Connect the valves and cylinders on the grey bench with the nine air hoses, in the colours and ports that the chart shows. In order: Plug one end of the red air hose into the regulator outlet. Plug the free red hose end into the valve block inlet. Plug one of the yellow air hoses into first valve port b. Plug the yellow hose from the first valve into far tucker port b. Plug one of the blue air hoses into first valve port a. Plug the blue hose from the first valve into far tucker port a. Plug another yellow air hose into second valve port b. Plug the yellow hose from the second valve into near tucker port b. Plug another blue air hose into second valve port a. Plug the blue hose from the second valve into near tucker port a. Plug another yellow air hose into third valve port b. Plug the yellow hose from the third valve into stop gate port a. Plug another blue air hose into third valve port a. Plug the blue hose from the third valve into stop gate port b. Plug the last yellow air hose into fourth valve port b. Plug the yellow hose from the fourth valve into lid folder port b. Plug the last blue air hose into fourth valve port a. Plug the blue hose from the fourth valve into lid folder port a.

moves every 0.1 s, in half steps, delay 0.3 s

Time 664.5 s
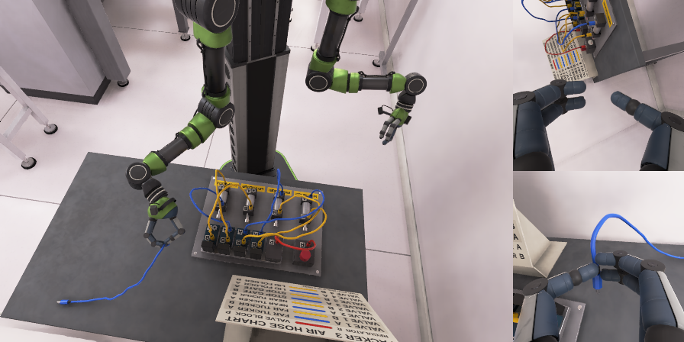C559 R436722314510539408401500489000t500491626i512504632m488509629e469693428 L628722417448538424540590517031t500524629i512476630m488476630e566693476

hold
hold
B499499500
B492493500
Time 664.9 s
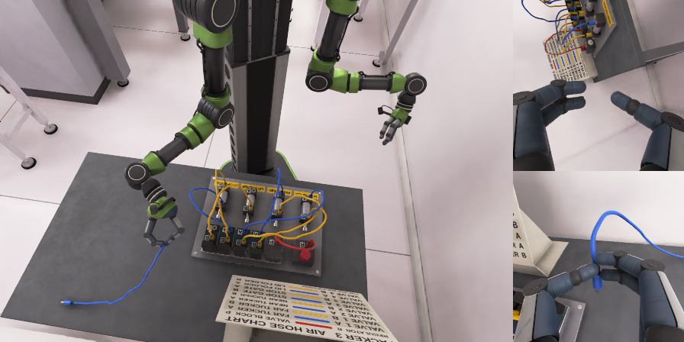C559 R436722314510539408401500489000t500492626i512504632m488509629e469693428 L628722417448538424540590517031t500524629i512476630m488476630e566693476

B482483500
B470472500
B462464500
B456459500
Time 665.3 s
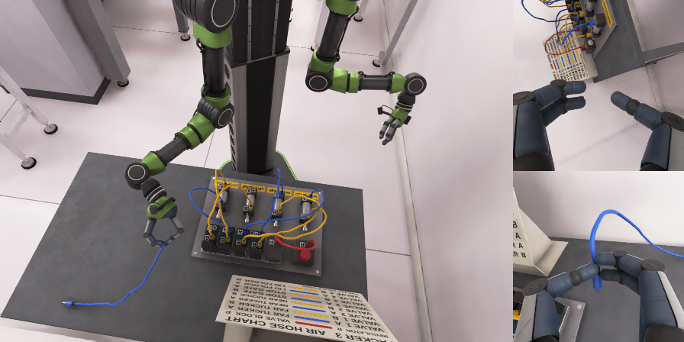C559 R434722315510539409401499489000t500491626i512505632m488509629e465693429 L627723418447538424540590517031t500524629i512476630m488476630e562693478

R492500504 B455458500
B458460500
B465466500
B474475500
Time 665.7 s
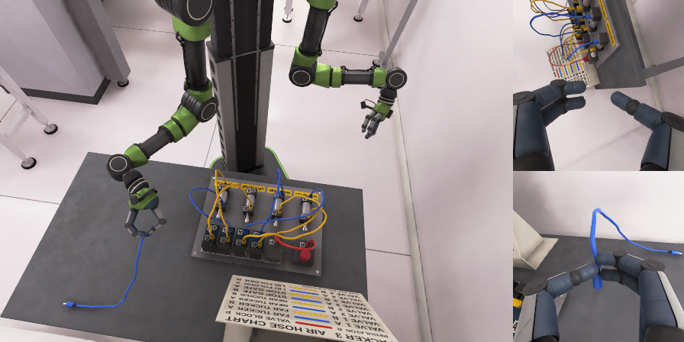C559 R413722324510539408401500489000t500491626i512504632m488509629e444693439 L605722428448538424541590517031t500524629i512476630m488476630e541693487

B485487500
hold
hold
hold
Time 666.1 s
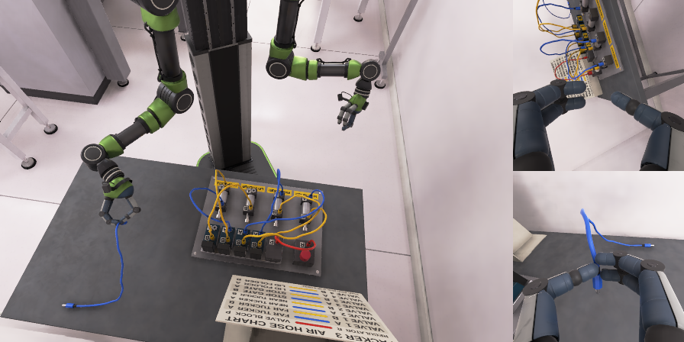C559 R395722332510539408401500489000t500492626i512504632m488509629e430693445 L588721435448538424541590517031t500524629i512476630m488476630e527693493

hold
hold
hold
hold
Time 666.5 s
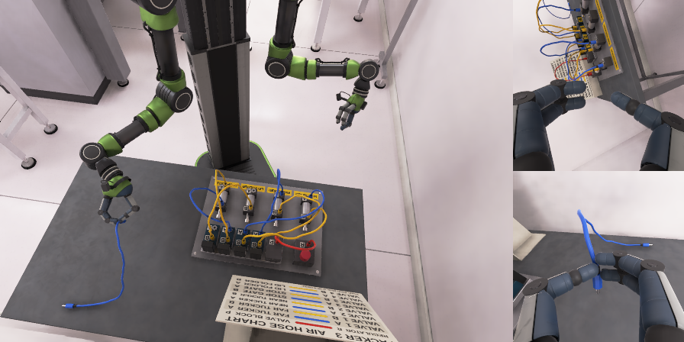C559 R397722331510539409401500489000t500491626i512504632m488509629e430693445 L589722435448538424540590517031t500524629i512476630m488476630e527693494

hold
hold
hold
hold
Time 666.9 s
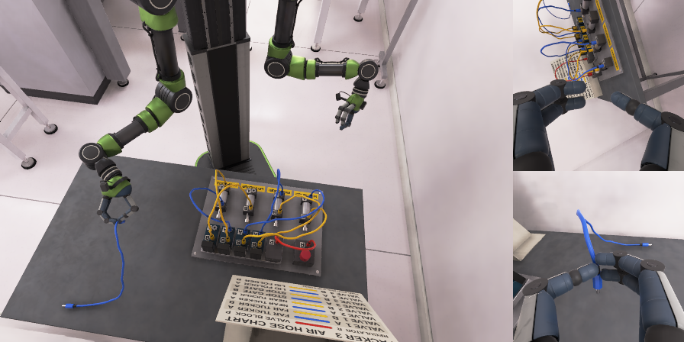C559 R396722332510539408401500489000t500491626i512504632m488509629e430693445 L588722435448538424541590517031t500524629i512476630m488476630e527693494

hold
hold
R524500510494492498500
R552502516489482496500
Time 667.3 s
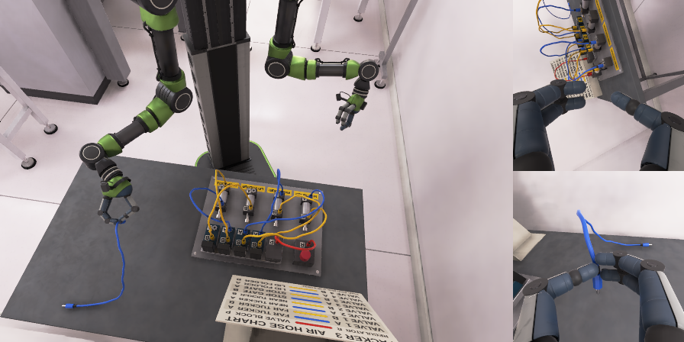C559 R396722332510539408401500489000t500491626i512504632m488509629e430693445 L589722435448538424540590517031t500524629i512476630m488476630e527693494

R582506526482472497500
R597508530476466495500
R604512535475462494500m500489494
R606516537475460492500
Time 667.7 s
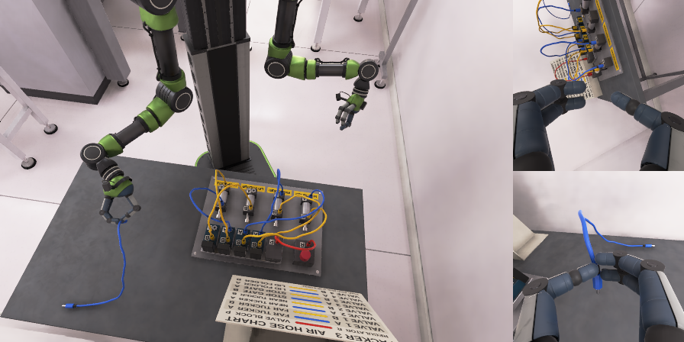C559 R401723333515536408401500484000t500491626i512504632m488509629e431693447 L588722435448538424540590517031t500524629i512476630m488476630e527693494

R605520539478460491500
R605524541480460490500
R605524541482462490500
R605526541483462488500
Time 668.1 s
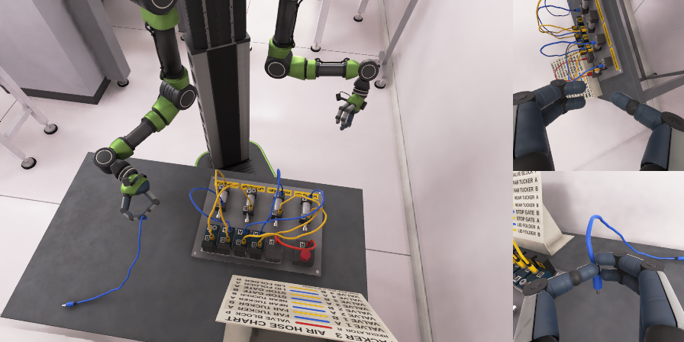C559 R418724338535523409407500464000t500491626i512504632m488509629e434693449 L588722435448538424540590517031t500524629i512476630m488476630e527693494

R607518533485464489500
R609512526486468491500
R612500510487474494500
R614490498487478496500
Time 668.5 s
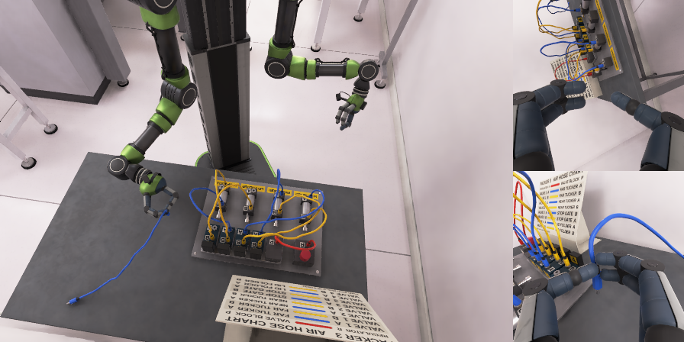C559 R435728345554511417416501445000t500491626i512504632m488509629e434693450 L588722435448538424540590517031t500524629i512476630m488476630e527693494

R612484483488484498500
R606488475489486501500
R589504469491492501500
R566518468
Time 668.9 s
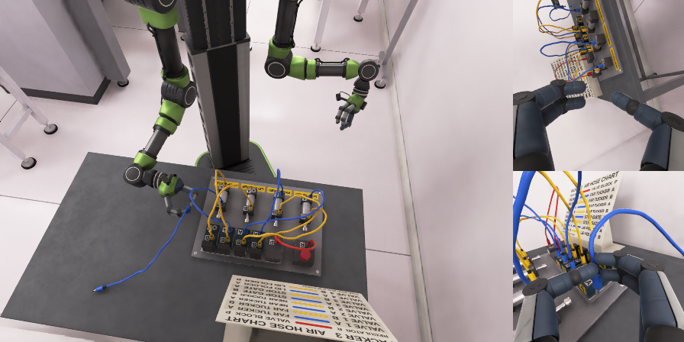C559 R454728346566503425425499434000t500491626i512504632m488509630e434693450 L588722435448538424540590517031t500524629i512476630m488476630e527693494

R544532472
R528536477
R515528486
hold
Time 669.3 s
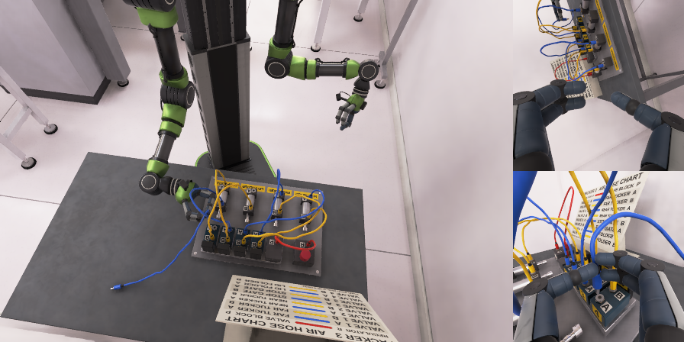C559 R468729341570500428428496431000t500491626i512504632m488509629e433693446 L589722435448538424540590517031t500524629i512476630m488476630e527693494

hold
R499502502
hold
hold
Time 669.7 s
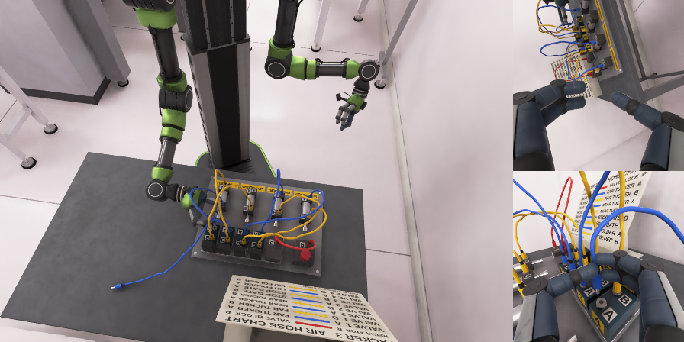C559 R471733339569500428428495431000t500491626i512504632m488509629e432693442 L588722435448538424540590517031t500524629i512476630m488476630e527693494

hold
hold
hold
hold
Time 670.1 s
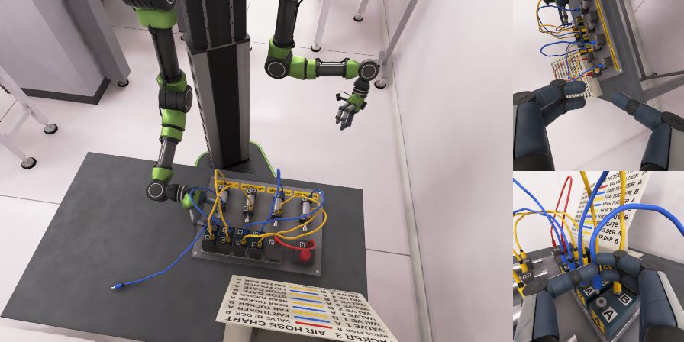C559 R471734339569500428428495431000t500491626i512504632m488509629e432693442 L588722435448538424540590517031t500524629i512476630m488476630e527693494

hold
hold
hold
hold
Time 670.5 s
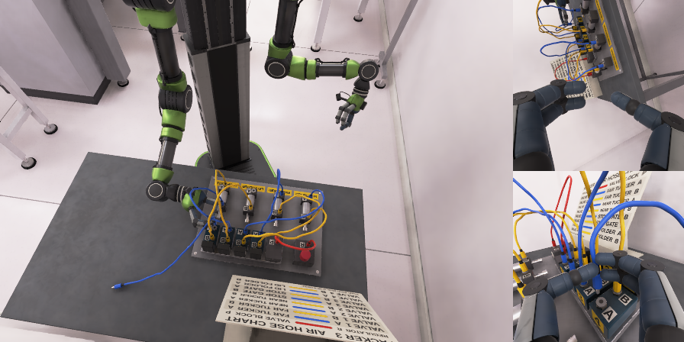C559 R471734339569500428428495431000t500491626i512504632m488509629e432693442 L588722435448538424540590517031t500524629i512476630m488476630e527693494

hold
hold
hold
hold
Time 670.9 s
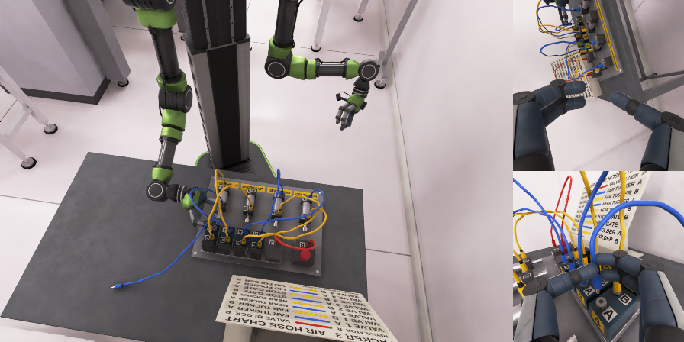C559 R471734339569500428428495431000t500491626i512504632m488509629e432693442 L588722435448538424540590517031t500524629i512476630m488476630e527693494

hold
R495508503497498503500
R491516501494498506500
R491522501
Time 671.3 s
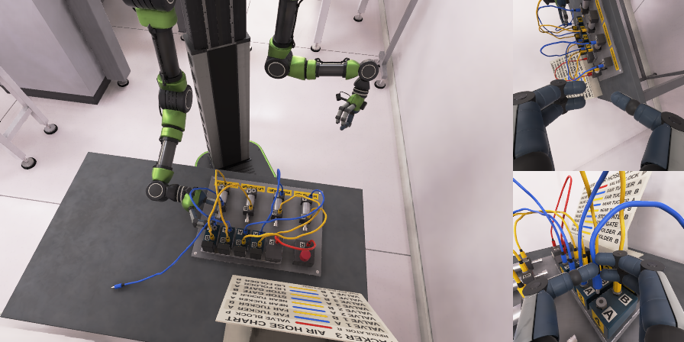C559 R471734339569500428428495431000t500491626i512504632m488509629e432693442 L588722435448538424540590517031t500524629i512476630m488476630e527693494

R494520500
R498516499
R501512498
R503510499
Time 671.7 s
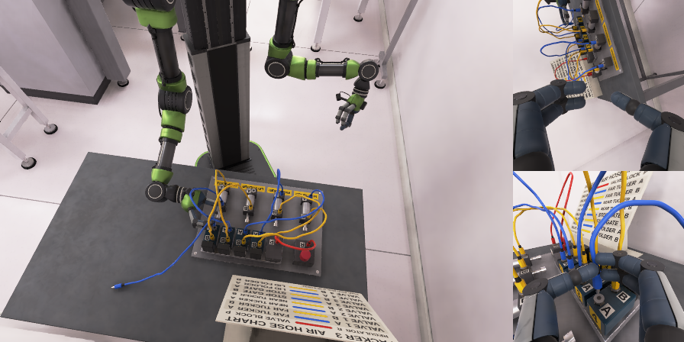C559 R470736339570500429429492430000t500491626i512504632m488509629e432693440 L588722435448538424540590517031t500524629i512476630m488476630e527693494

R504508499
R503508499
R503508499
R500510500
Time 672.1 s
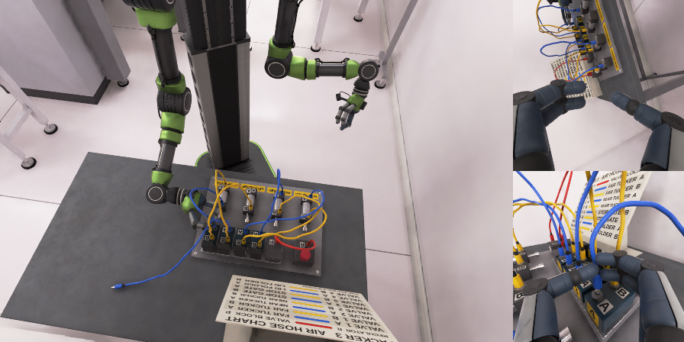C559 R470739338570500429429492430000t500491626i512504632m488509629e431693439 L588722435448538424540590517031t500524629i512476630m488476630e527693494

R497514503
R497516503
R497518503
R499518504
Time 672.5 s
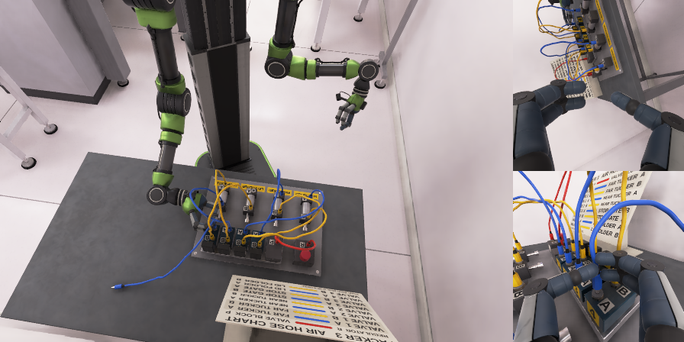C559 R471740338570500429429492430000t500492626i512504632m488509629e431693437 L588722435448538424540590517031t500524629i512476630m488476630e527693494

R499520504
R496522505
R496520505502500501500
R497516503
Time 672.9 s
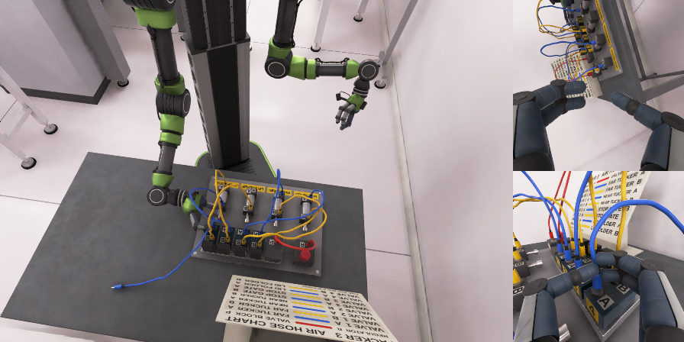C559 R470741338570500429429491430000t500492626i512504632m488509629e431692436 L588722435448538424540590517031t500524629i512476630m488476630e527693494

R499518502
R503518499
R505516497
R506516495
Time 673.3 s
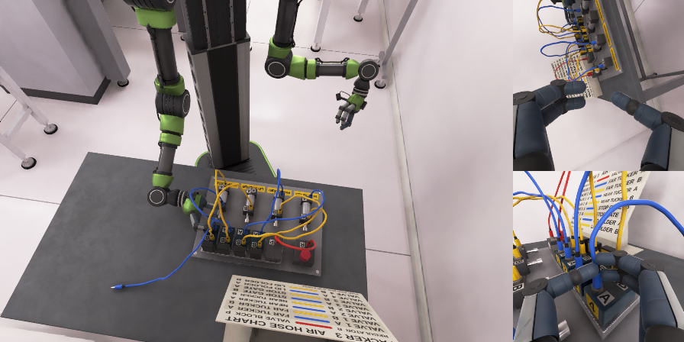C559 R470743338570500429429491430000t500492626i512504632m488509630e431692435 L589722435448538424540590517031t500524629i512476630m488476630e527693494

hold
R503514499
R500512500
hold
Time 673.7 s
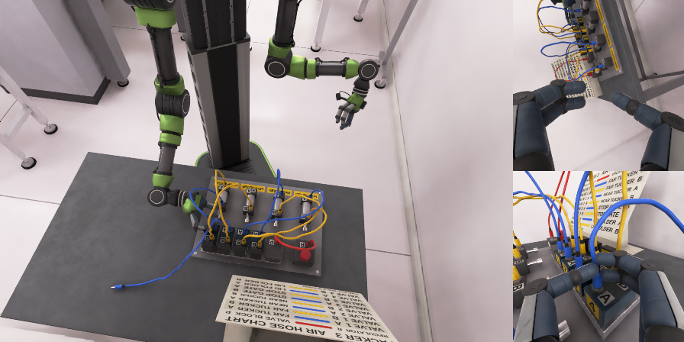C559 R470743338570500429429491430000t500492625i512505632m488509629e431692435 L588722435448538424540590517031t500524629i512476630m488476630e527693494

hold
hold
R500502500
R499494502m500490494
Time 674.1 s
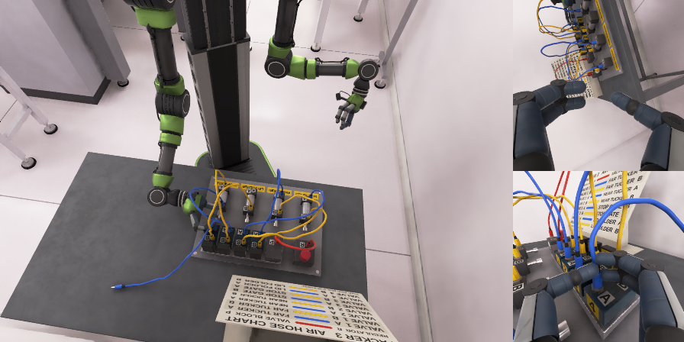C559 R470743338570500429429491430000t500492625i512504632m488509629e431692435 L588722435448538424540590517031t500524629i512476630m488476630e527693494

R499492502t500505497i500494493m500495496
Rt500494502i500507497m500505500
Rt500486504i500515498m500512501
Rt500484504i500516498m500514501
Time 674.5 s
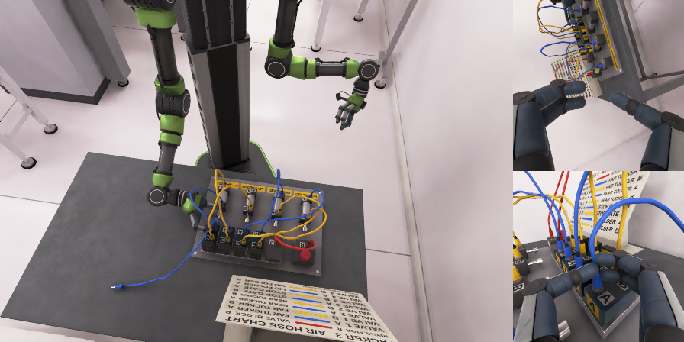C559 R470742338570501429429492430000t500492625i512504632m488509630e431693437 L588722435448538424540590517031t500524629i512476630m488476630e527693494

Rt500486504i500513500
Rt500495501i500507500m500505500
hold
R497496501i500500501
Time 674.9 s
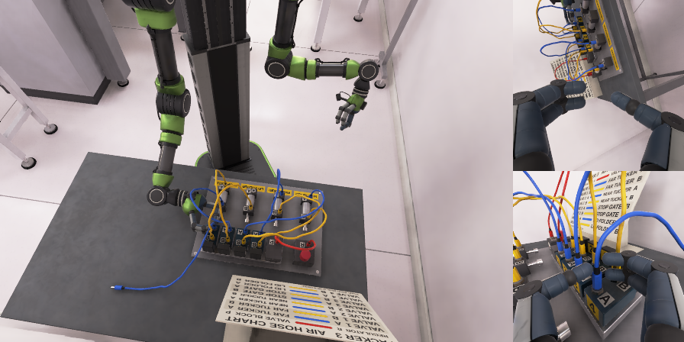C559 R470742338570501429429492430023t500479629i512519630m488520630e431693437 L589722435448538424540590517031t500524629i512476630m488476630e527693494

R493480508t500501500
R485464514t500496500i500505501m500505501
R478456524t500493500i500508500m500508501
R468456534500498500500t500496500i500504500m500504501
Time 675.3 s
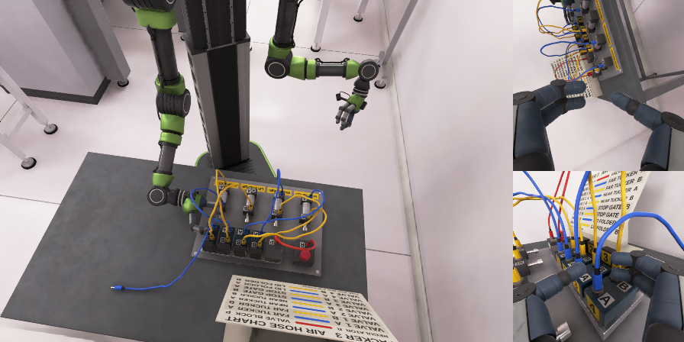C559 R470742338570501429429492430030t500476630i512523630m488523630e431693437 L588722435448538424540590517031t500524629i512476630m488476630e527693494

R458460546506496495500t500494500i500506500m500506500
R445464554511492493500t500497500i500503500m500503500
R429476545513490506500
R416490528511490524500t500500499i500500499m500500499
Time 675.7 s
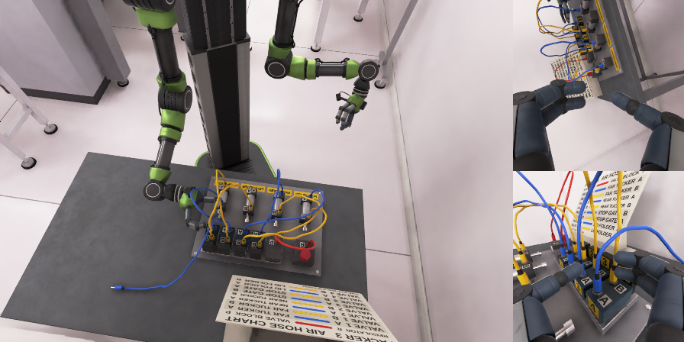C559 R467735342570501429429492430040t500471630i512528631m488528631e432693445 L588722435448538424540590517031t500524629i512476630m488476630e527693494

R413506502507492546500t500501500m500499500
R419520483502494559500
R419528471499496569500t500503500i500498500m500498500
R414530467499498571500t500502500
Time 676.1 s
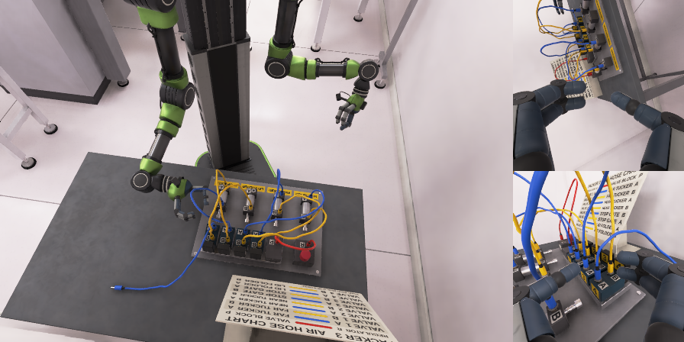C559 R456732349574509433433493426045t500468629i512531631m488531631e432693447 L589722435448538424540590517031t500524629i512476630m488476630e527693494

R398532472503498572500t500502499m500498499
R384532476507498571500t500502500i500498500m500498500
R376532480511496573500t500502500i500499500m500498500
R374534482515496572500i500498500m500498500
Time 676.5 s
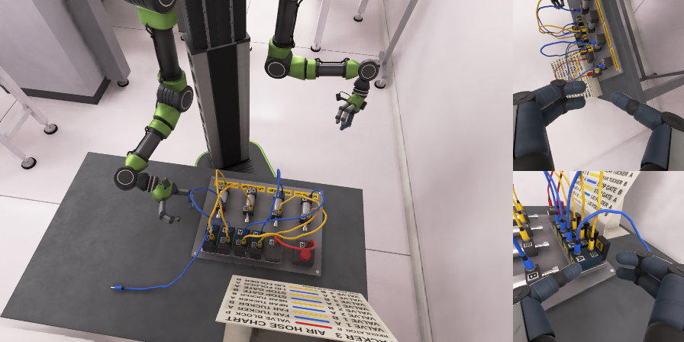C559 R442737344567535435442470424041t500471629i512529630m488529631e430693443 L588722435448538424540590517031t500524629i512476630m488476630e527693494

R377536485518492571500t500502500i500498500
R379540483520490569500i500498500m500498500
R387540486525484567500t500502500
R393536488528480565500i500498500m500498500
